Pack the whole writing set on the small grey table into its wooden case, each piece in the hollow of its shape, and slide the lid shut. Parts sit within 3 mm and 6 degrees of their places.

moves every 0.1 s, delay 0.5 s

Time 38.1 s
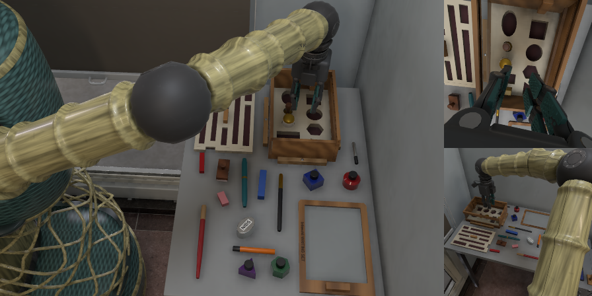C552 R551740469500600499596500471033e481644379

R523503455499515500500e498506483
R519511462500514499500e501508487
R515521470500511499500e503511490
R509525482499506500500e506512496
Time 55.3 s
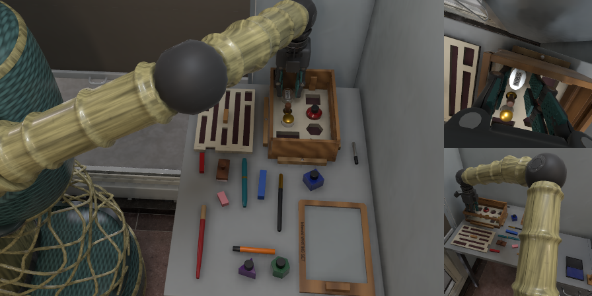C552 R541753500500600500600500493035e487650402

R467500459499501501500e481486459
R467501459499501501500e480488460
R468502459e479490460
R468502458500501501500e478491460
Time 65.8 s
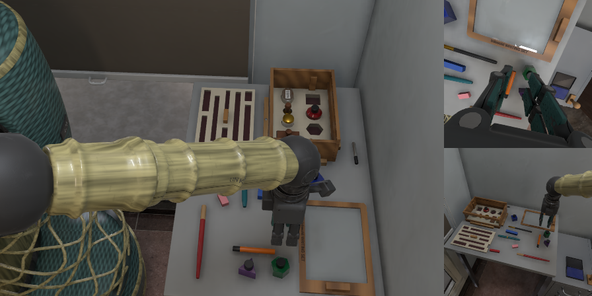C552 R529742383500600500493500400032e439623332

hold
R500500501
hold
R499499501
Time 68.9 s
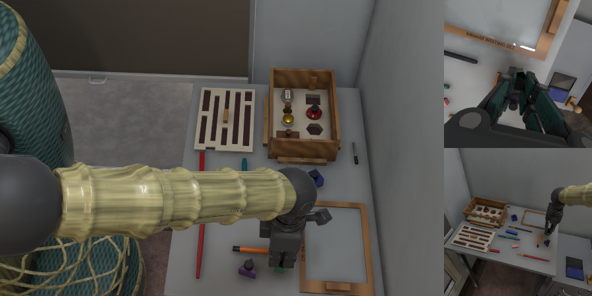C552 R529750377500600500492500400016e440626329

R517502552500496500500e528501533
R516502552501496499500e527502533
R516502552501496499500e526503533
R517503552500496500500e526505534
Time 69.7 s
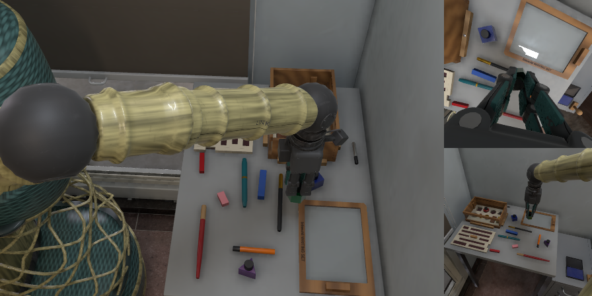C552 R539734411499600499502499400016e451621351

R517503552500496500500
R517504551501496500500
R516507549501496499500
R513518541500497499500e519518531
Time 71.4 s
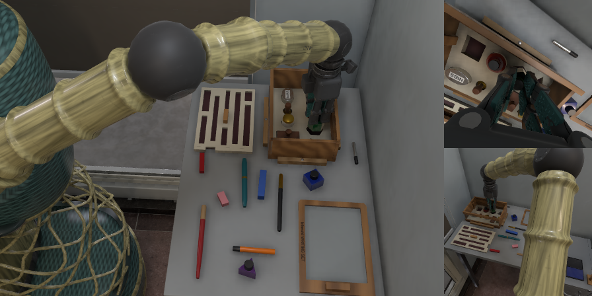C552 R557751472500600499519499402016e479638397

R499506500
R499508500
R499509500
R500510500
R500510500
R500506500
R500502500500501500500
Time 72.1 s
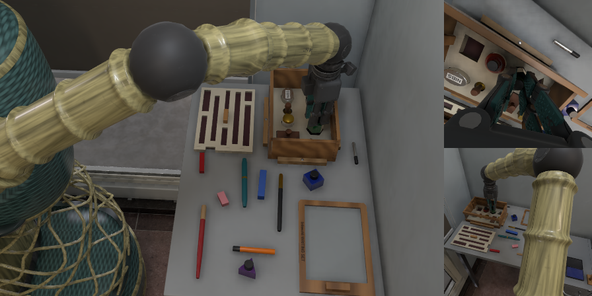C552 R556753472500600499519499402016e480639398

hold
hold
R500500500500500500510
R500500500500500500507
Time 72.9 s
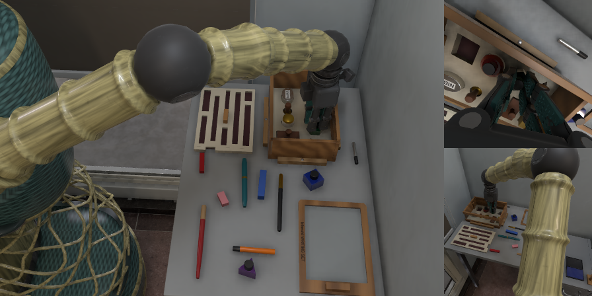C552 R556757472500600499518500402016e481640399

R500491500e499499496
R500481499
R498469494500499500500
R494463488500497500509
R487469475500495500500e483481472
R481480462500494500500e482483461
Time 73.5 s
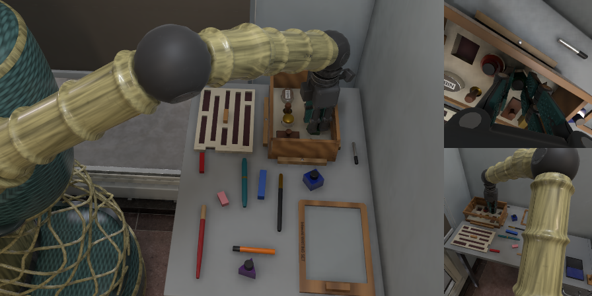C552 R556758472500600499518500402023e481640399

R479491455500493501500e481486458
R478497454500493501500e482490458
R477500454500493501500e481492457
R477500453500492500500e480493457
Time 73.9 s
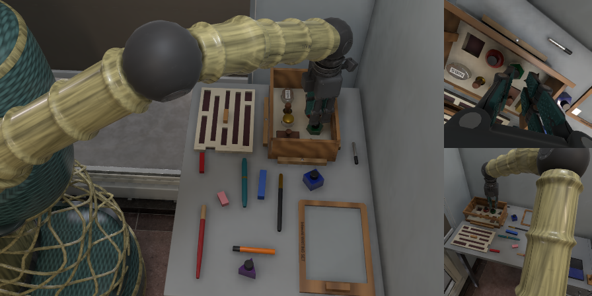C552 R556746469500600499520499402025e477635394

R477500453499492500500e479495458
R478500454499493501500e478497459
R478500455500493501500e477499459
R478500454500492501500e475500459
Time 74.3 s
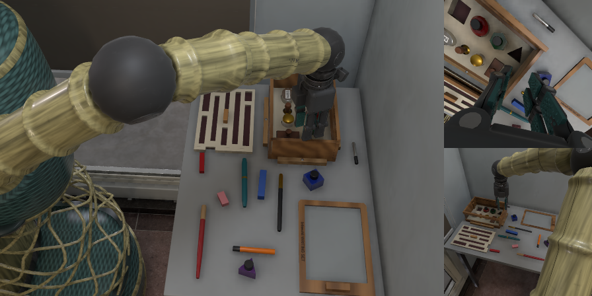C552 R547740451500600500530500405032e469628376

R477500453499492501500e474502459
R478500454499493500500e472504459
R478500454500493500500e471505460
R478500453500493501500e469506461
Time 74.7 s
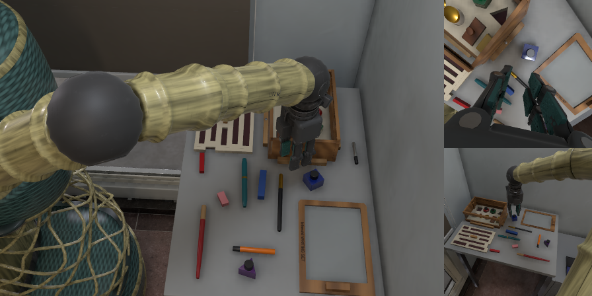C552 R538740430500600500541500409032e460626357

R478500454499492501500e469509461
R478502455499492500500e469511463
R481511460499494500500e475513468
R484520468499495501500
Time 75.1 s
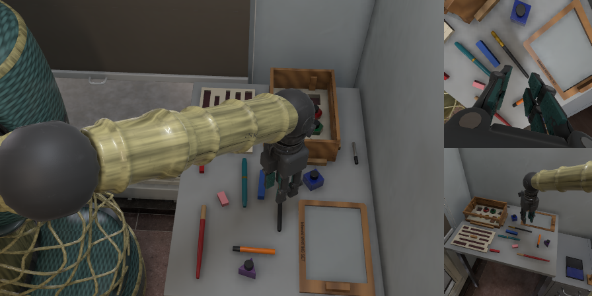C552 R527740407500600500552500415032e445627333

R491524481499497501500
R497521493
R499513499
hold
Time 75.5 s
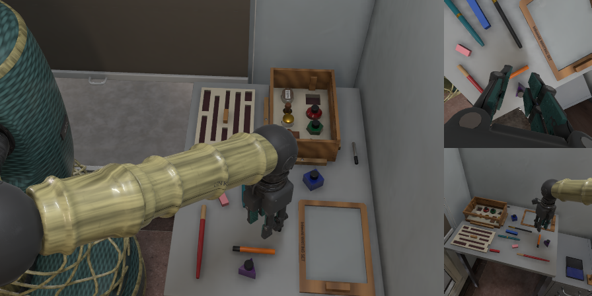C552 R519741388500600500561500421032e435631319

hold
hold
R500499501
hold
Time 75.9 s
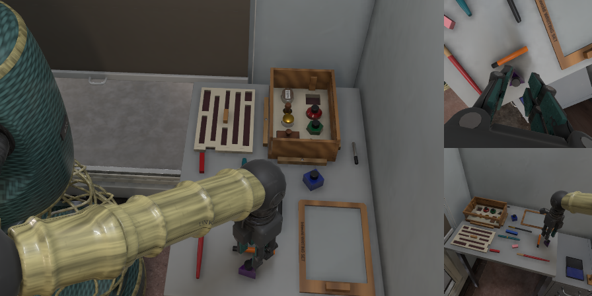C552 R515750379499600500565500424032e432636312

hold
R500499501
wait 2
R500500501
hold
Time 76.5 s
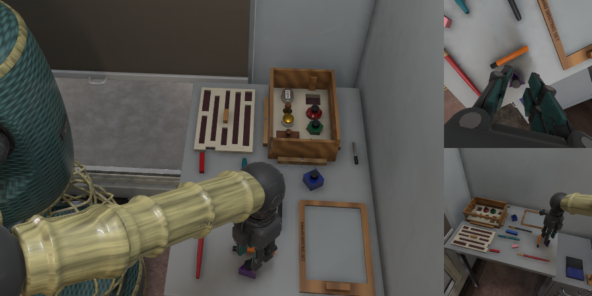C552 R515751379499600499565500424032e432636313

R500505501
R499513500e505507498
R499518500
R500517500
R500511500
R500504501
hold
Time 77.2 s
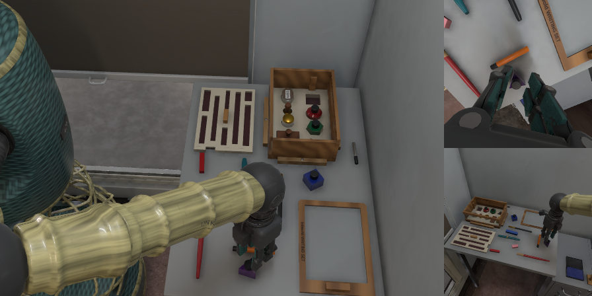C552 R515752379499600499565500424032e433636313

hold
R500500500500500500468
hold
hold
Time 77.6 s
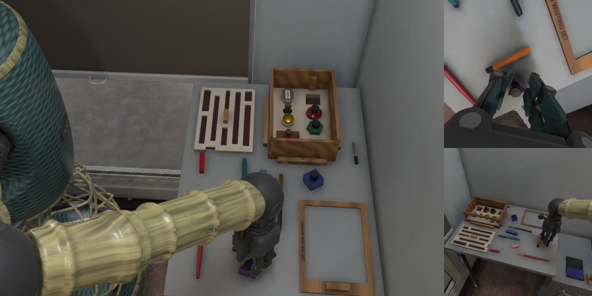C552 R515759379499600499565500424032e436638313

hold
hold
hold
hold
hold
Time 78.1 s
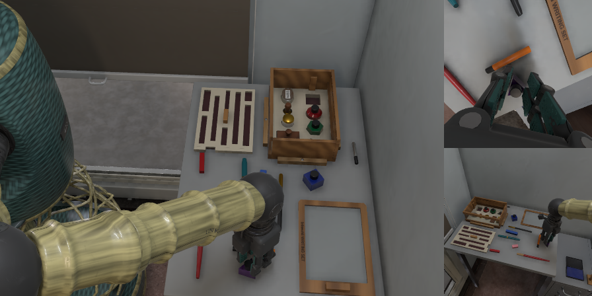C552 R515759379499600499565500424020e436638313

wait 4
R500493501
R501484502500499500500
R505472510500497500500e495492503
R510464520500495500500e501490509
R516470532500492500500e514489519
R521481542500489500500e526492527
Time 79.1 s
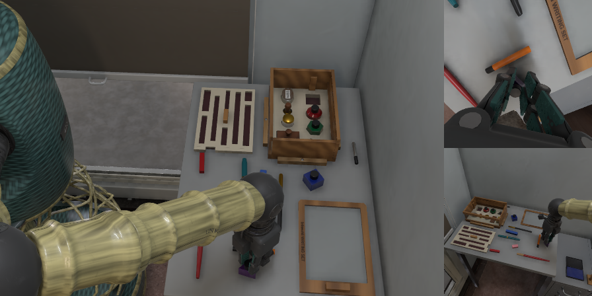C552 R515758379499600499565500424018e435638313

R525490547500487500500e532496531
R525492547500487500500e533499531
R524492547501487500500e532501531
R524493547501487499500e530502532
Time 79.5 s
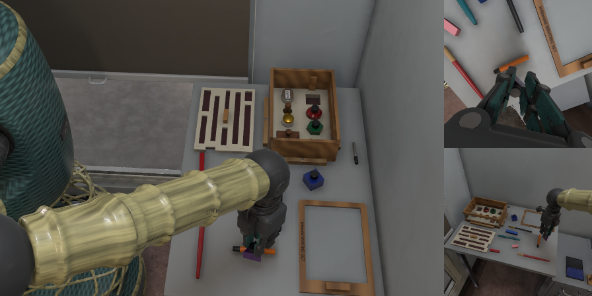C552 R518746385500600500569500427018e434635315

R525494547501487499500e530503533
R525493547501487499500e529504534
R525493547500487499500e528506534
R524493547500487499500e528508535
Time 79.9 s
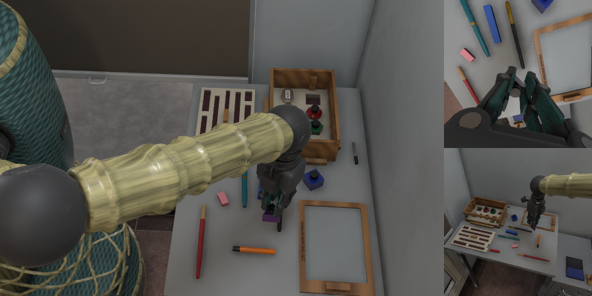C552 R529741408499600499583501444018e451632332

R525493547501487500500e526508536
R525493547501487500500e525510537
R525494547500487499500e524511537
R523495545500488499500e522511537
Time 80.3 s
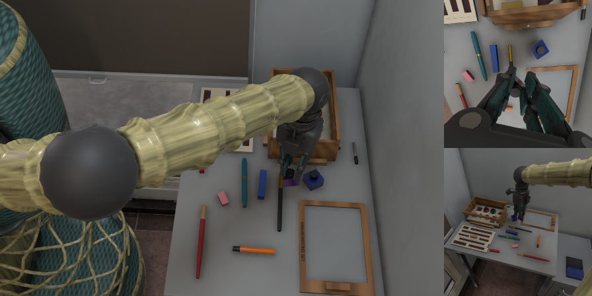C552 R538738426499600499591500460018e460633344

R519500538500490499500e519512531
R514509528500492499500
R508524514
R503536504501499500500
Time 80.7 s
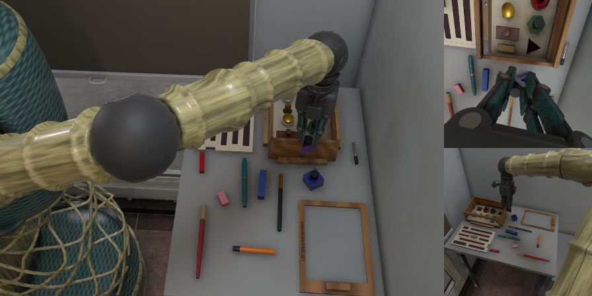C552 R549735448499600499598501479018e472637361

R500535499
R499527499e506512499
R499513500e503507499
Re501502499
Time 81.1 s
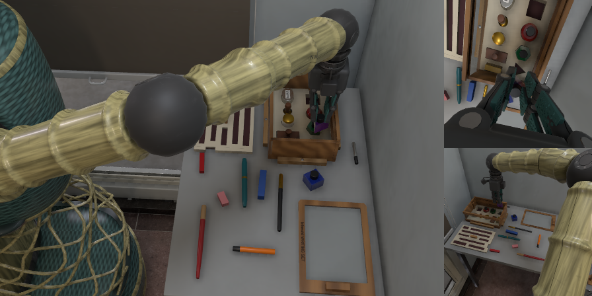C552 R556737463499600499600501493018e480643375

R500499500
hold
hold
R499502500
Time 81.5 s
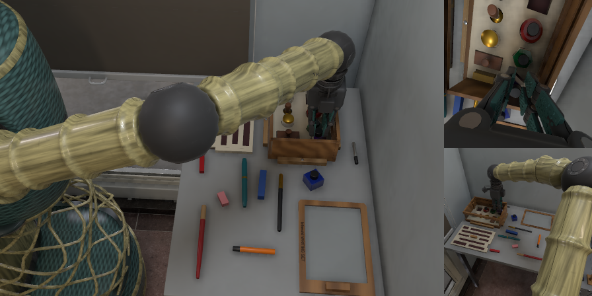C552 R556751463499600500600501493018e484649377

R499505500
R500508501
R500509501
R500510500
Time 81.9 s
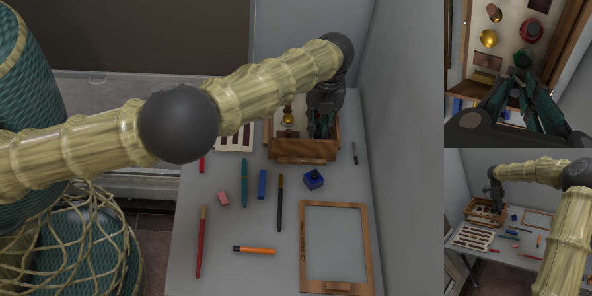C552 R556751463499600500600501493018e484649377

R499509500500500499500
R499506500
hold
hold
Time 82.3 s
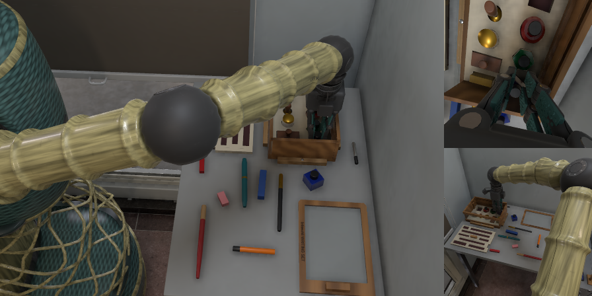C552 R556754463499600500600501493018e485650377

R500500500500500500510
R500500500500500500504
hold
hold
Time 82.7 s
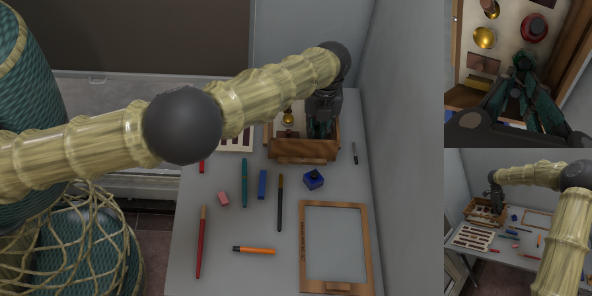C552 R556757463500600500600500493018e485651378

hold
hold
hold
R500492500
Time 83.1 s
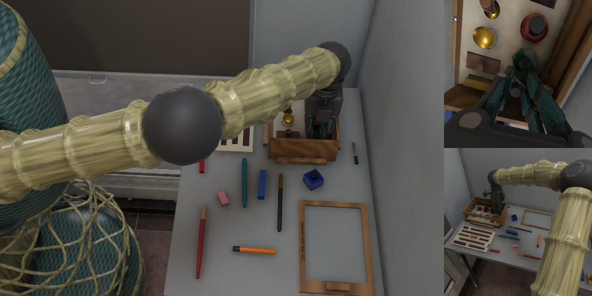C552 R556757463500600500600500493023e485651378

R501483500
R500470499500499500500e494490496
R499463497500498500500e491488492
R498464489500494500500e489488487
R497470481500490500510e489491481
R496482475500487500500e491496475
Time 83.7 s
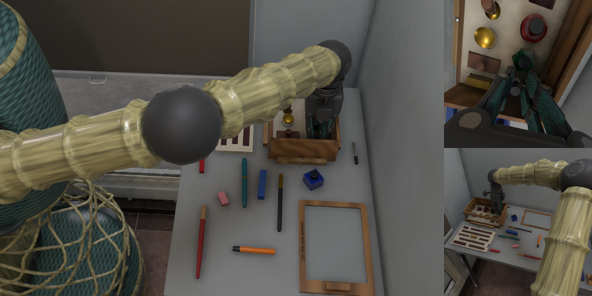C552 R556755463500600500600500493023e485651378

R495493471500484501500e492502472
R495499470500483501500e493505472
R495501470500484500500e493506472
R495503470499484500500e492506472
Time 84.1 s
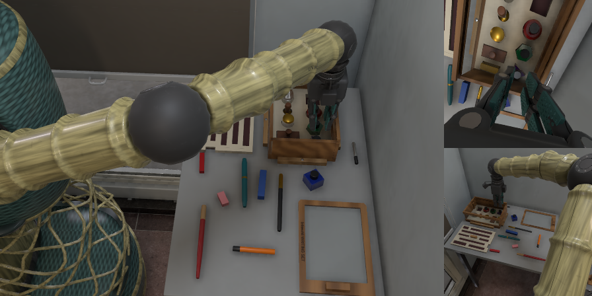C552 R556740460500600500600500500023e481645374

R495508471499484500500e494509474
R496519477500487500500
R497529484500491500500
R499529491500495500500
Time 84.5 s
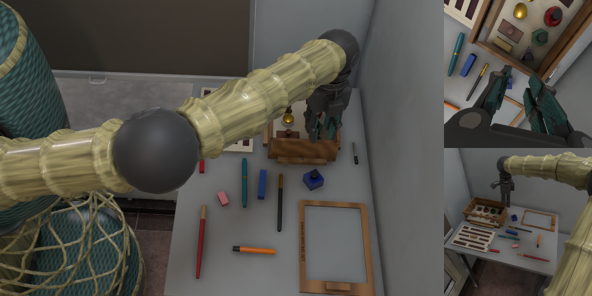C552 R554737447500600500597500523033e478645362

R500522497
R499511500
hold
hold
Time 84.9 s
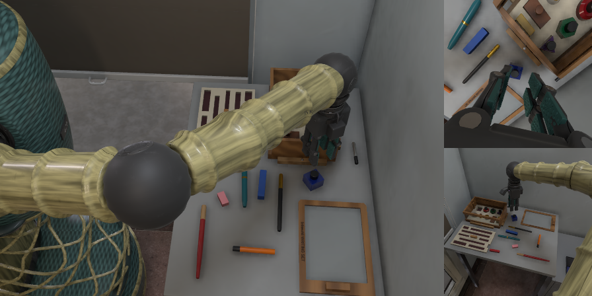C552 R552743436500600500590500544033e475649350

hold
R500509500e504507500
R500517500499499501500e506510500
R500519500
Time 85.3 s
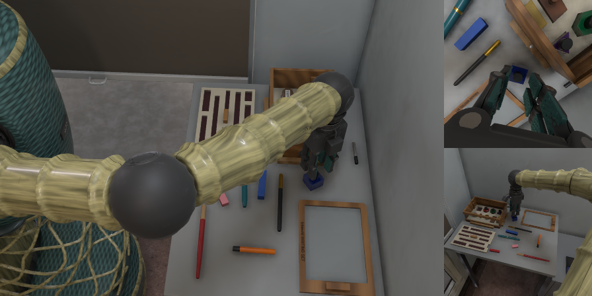C552 R552751434500600500589500546033e477653349

R500514500
R499507501
R500502501
hold
R500500500500500499467
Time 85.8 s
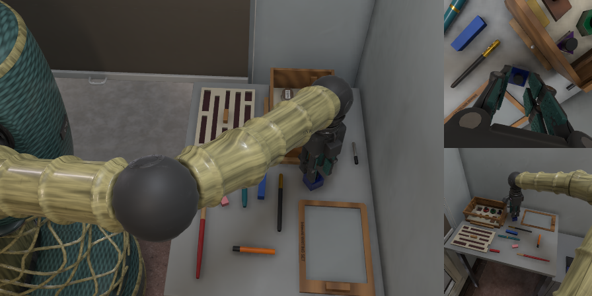C552 R552755434499600499588501547033e478655349

hold
R500499500500500500500
hold
hold
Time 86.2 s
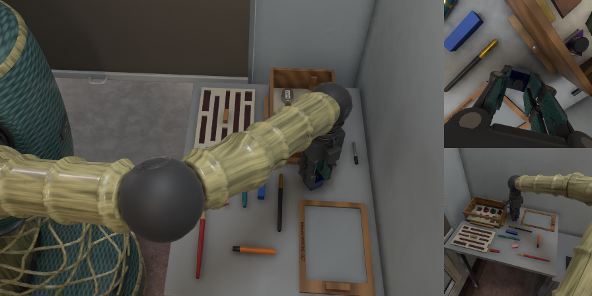C552 R552759434499600499588501547033e479657349

hold
hold
hold
hold
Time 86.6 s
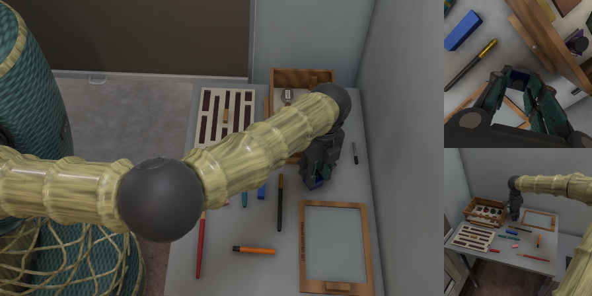C552 R552759434500600499588501547033e479656349

hold
R499490500
R500478500
R500463501e491487498
R500454505500501500500e490484500
R502455517500504500500e495483511
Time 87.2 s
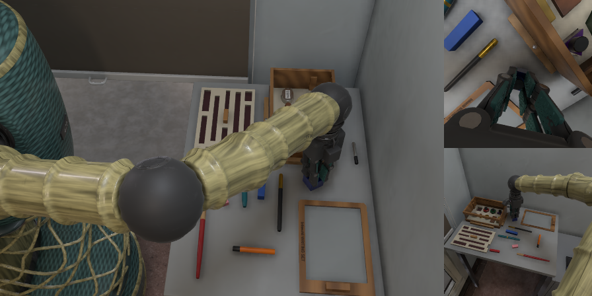C552 R552759434500600499588501547016e479656349

R504462531500508500500
R506479544500511500500
R506494552500513500500
R506502554500513500500e516499547
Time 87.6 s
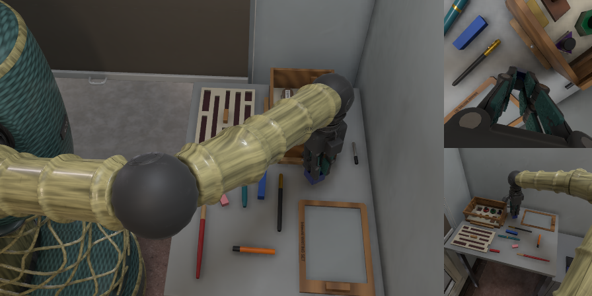C552 R552747434500600499588500547016e476651349

R507503555500513500500e515502546
R507503554500514500500e514503548
R506504555500514499500e512503549
R506506554501513499500
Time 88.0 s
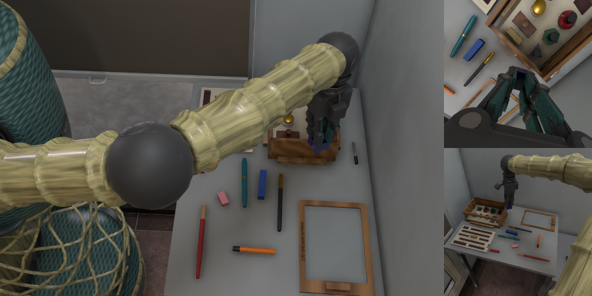C552 R554734449500600500594501534016e478645364

R506508552501513499500
R506519544500511500500
R504530534500508500500e511519532
R503532519501505499500e509517517
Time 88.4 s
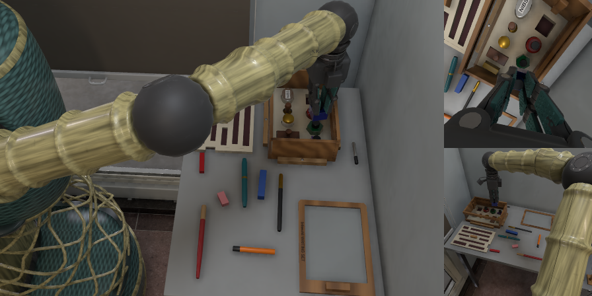C552 R556736473499600499599501514016e484646386

R501525506e506512506
R499513501
R499504500500500500500
hold
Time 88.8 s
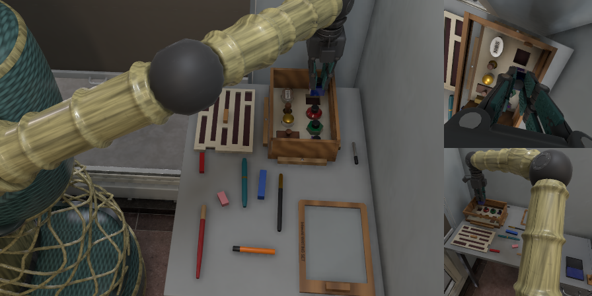C552 R558740493499600499600501498016e486649402

R500500500
hold
hold
hold
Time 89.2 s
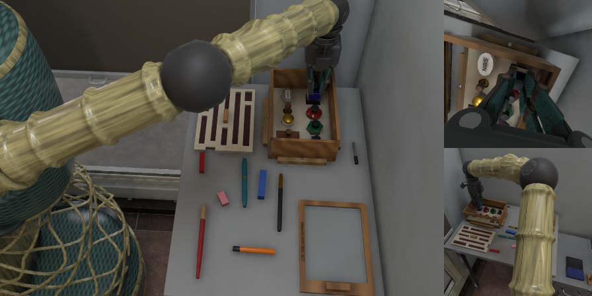C552 R558751498500600500600500493016e489655407

R500500499
hold
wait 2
R499502500
R499506500
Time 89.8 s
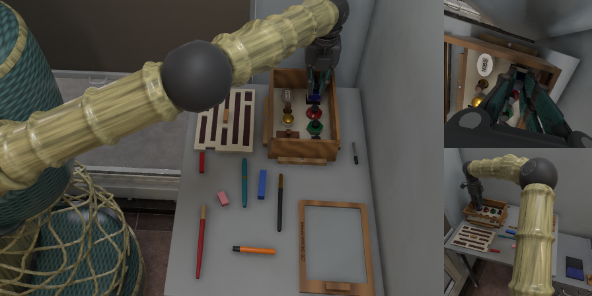C552 R558751498500600500600500493016e489655407

R499508500
R499509500
R499510500
R500510500
R500506500
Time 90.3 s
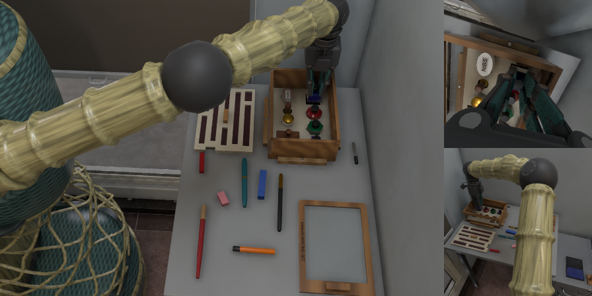C552 R558753498500600500600500493016e489655407

hold
hold
R500500500500499500510
R500500500500499500506
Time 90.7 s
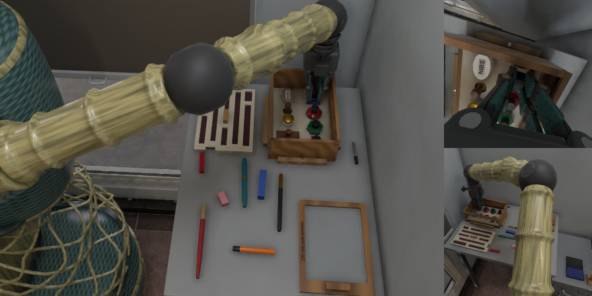C552 R558757498499600499600500493016e490657407

hold
hold
hold
hold
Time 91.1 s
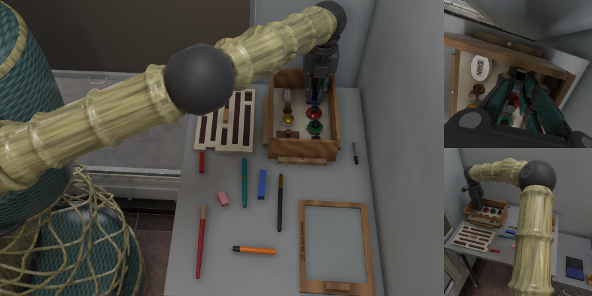C552 R558758498500600500600500493016e490657407

R500491500
R501481499500501500500
R498469495500503500500e493486492
R494463489500505500500e490480486
R490469476500510500500e487475478
R486480466500515500500e485474470
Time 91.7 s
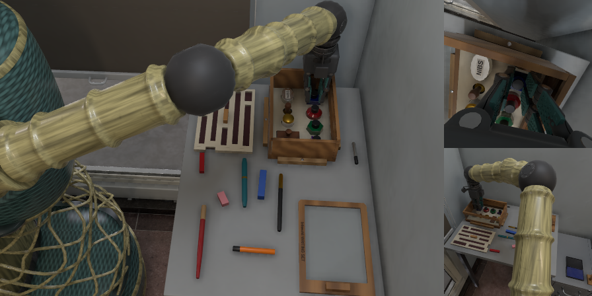C552 R558756498499600500600500494022e490657407

R483491460500517500500e484477467
R483497459500517501500
R482500459500517501500
R482500459500517501500
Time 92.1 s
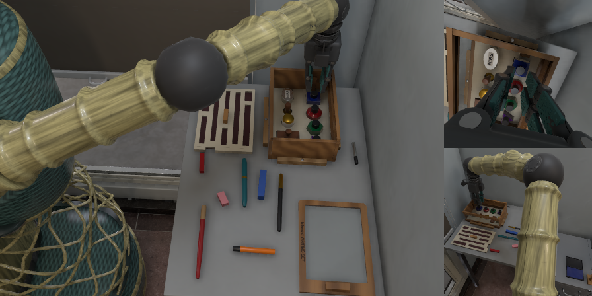C552 R556743492500600500599500485022e486648401

R482500459499518501500e482483471
R483499459499518500500e482484472
R483500460500517500500
R482500459500517501500
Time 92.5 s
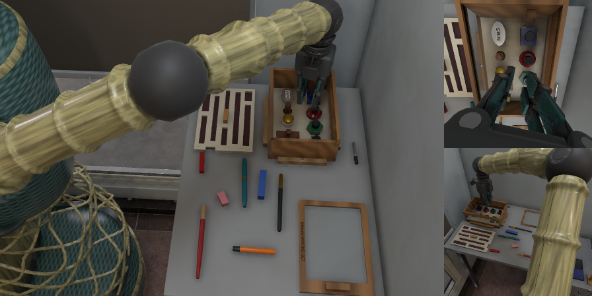C552 R550740476500600500593500463022e480640390

R482500459499518501500
R483499459499518501500e478486476
R483499460500517500500e478488474
R482500459500517500500e477488476
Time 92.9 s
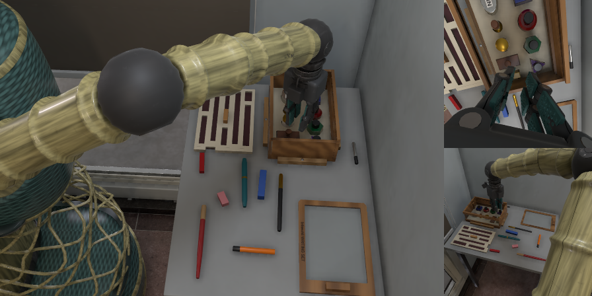C552 R542740456500600500578500437022e470630373

R482500459499517501500e476489478
R482499460499518501500e475490479
R483500460500518500500
R483500459500517500500
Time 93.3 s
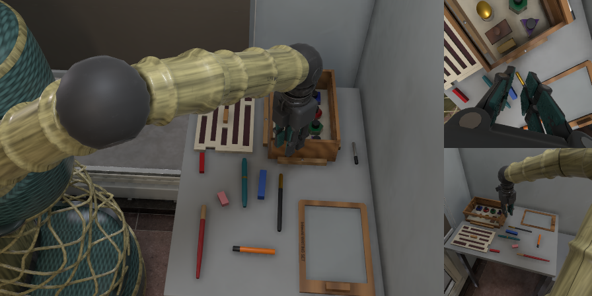C552 R535740437500600500558500418023e460624362

R483499459499517501500
R483499460499517501500e475492482
R483502460499517500500e476493481
R483506461499517500500e478494484
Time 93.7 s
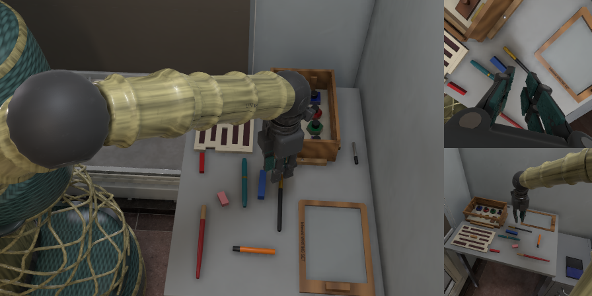C552 R528740421500600500537500407022e452620354

R485517467499515500500
R489528475500511501500
R494529485500506501500
R498524494499503500500
